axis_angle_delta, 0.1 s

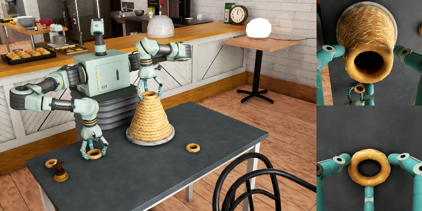R 407 -286 15, 0 0 -100, -68 -74 0, 71, tips 0 -44 146, 37 22 146, -38 22 146. L 419 43 233, 3 3 -100, 80 60 4, 92, tips 0 54 146, 47 -27 147, -47 -27 147. Base. Camera 1534 -763 759, -73 56 -40, 62 78 -3

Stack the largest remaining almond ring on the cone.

right position: 0.0 0.0 -0.1; gripper: 5.3; thumb: 0.0 1.2 -0.2; index: -1.5 -0.9 -0.4; middle: 1.6 -0.9 -0.4
left position: 0.0 0.0 0.0; rotation: -0.92 0.40 -0.01 0.1; gripper: 9.6; thumb: 0.0 0.3 0.0; index: 0.2 -0.1 0.0; middle: -0.2 -0.1 0.0
base: 0.0 0.0 0.0
